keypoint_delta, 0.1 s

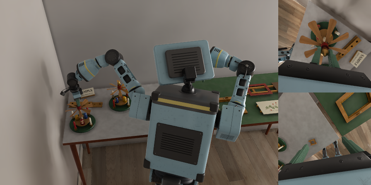R 348 1146 1465, 0 100 0, 95 0 -31, 110. L -458 1258 1363, 0 100 0, -39 0 92, 24. Base. Camera 1462, -2 65 76, 100 3 0

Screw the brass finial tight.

R500500500 L500502500501500496498500504 B500500500
